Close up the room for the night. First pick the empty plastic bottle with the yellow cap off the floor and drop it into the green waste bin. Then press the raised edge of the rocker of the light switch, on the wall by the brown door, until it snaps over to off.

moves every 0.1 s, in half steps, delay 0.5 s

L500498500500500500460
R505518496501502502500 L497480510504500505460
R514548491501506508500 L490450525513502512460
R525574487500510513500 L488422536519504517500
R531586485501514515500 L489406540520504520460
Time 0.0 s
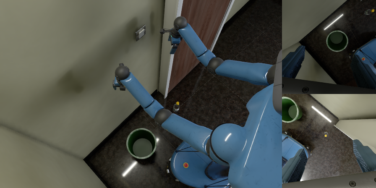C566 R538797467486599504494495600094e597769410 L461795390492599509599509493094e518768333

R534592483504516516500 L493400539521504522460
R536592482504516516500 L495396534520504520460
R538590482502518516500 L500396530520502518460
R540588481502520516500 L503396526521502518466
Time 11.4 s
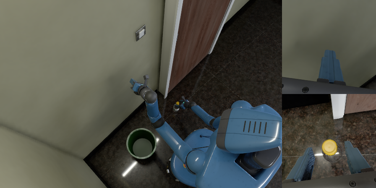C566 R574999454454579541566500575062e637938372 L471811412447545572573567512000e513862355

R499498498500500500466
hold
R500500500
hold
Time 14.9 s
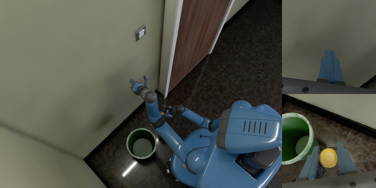C566 R522958400435576507511501599032e630938366 L471811412447545572573567512000e513862355

R430494415499474503500
R432502414499474503500
R434516418501474504500
R441534426501476504500
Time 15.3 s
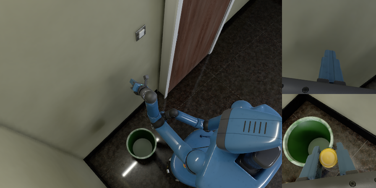C566 R507951382435575494491501600032e618935367 L471811412447545572573567512000e513862355

R449552438499480503500
R462570454498486501500
R474582471500492500500
R487588483501496502500
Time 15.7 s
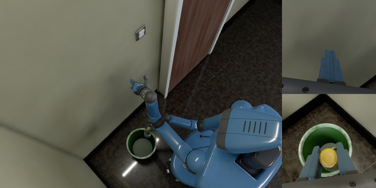C566 R491950362436574480472501596032e604930365 L471811412447545572573567512000e513862355

R496590495501498502500
R499590503
R501588504
R503580503
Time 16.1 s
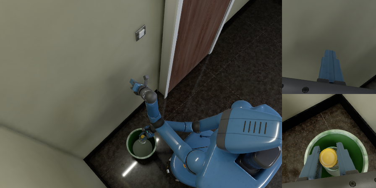C566 R480961348439574471457501590032e595925362 L471811412447545572573567512000e513862355

R501566502
R501538502
hold
hold
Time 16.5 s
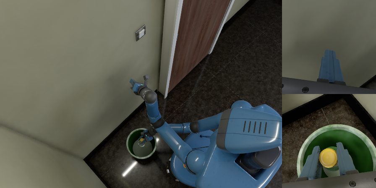C566 R477980346439573469455500589032e592922362 L471811412447545572573567512000e513862355

hold
hold
R500500500500500500516
hold
